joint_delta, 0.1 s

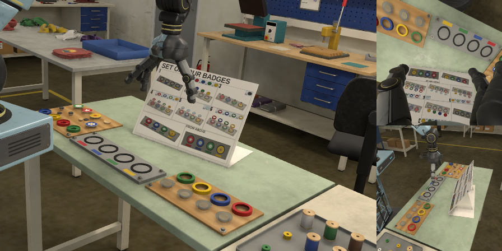R joints 30 27 24 111 -15 45 -90, 651 -115 245, 0 0 -100, -2 100 0, 148, tips 0 -87 176, 30 125 157, 0 84 179, -30 125 157. Torso joints 606. Camera -482 -787 615, 83 43 -34, 49 -87 9

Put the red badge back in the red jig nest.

R468501509505494497519482t500510499i500500500m500490499r500500500
